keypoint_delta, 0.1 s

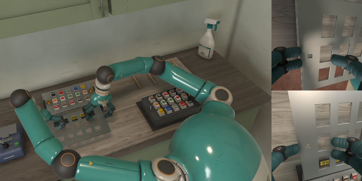R -196 839 769, -24 97 -9, -89 -25 -38, 51, tips 0 -37 133, 12 31 131, -12 31 131. L -377 841 693, 25 96 12, 89 -28 37, 47, tips 0 32 130, 12 -32 131, -12 -32 131. Base. Camera 1880, -2 66 75, 100 3 0

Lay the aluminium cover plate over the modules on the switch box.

R497498498482497492509502504t500521492i500500500m500501500 L506499505489503494515496507t500501501i500513496m500513496 B500501495
